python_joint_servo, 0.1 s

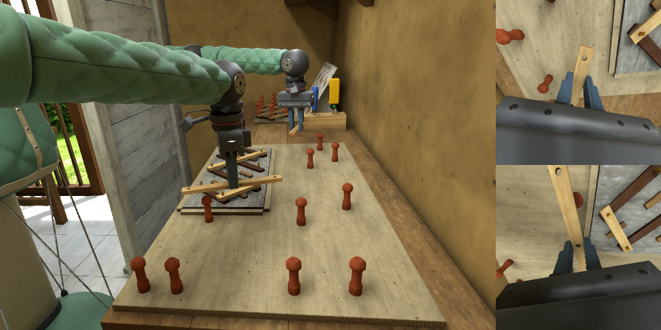R joints 99 28 -105 99 -84 79 46, 778 -14 114, 0 -1 -100, -40 92 -1, 19. L joints 91 53 -94 85 90 -86 -70, 878 425 113, 1 0 -100, -98 20 0, 19. Torso joints 606. Camera 969 -577 387, -24 89 -37, 97 24 -7
right.servo_j([1.731, 0.483, -1.828, 1.729, -1.471, 1.372, 0.808])
right.gripper.move(0.019)
left.servo_j([1.583, 0.932, -1.633, 1.491, 1.568, -1.508, -1.216])
left.gripper.move(0.019)
torso.move(0.606)

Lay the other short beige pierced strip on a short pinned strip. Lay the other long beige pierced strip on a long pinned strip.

right.servo_j([1.721, 0.409, -1.812, 1.727, -1.475, 1.370, 0.752])
right.gripper.move(0.000)
left.servo_j([1.587, 1.009, -1.641, 1.664, 1.562, -1.507, -1.254])
left.gripper.move(0.000)
torso.move(0.607)
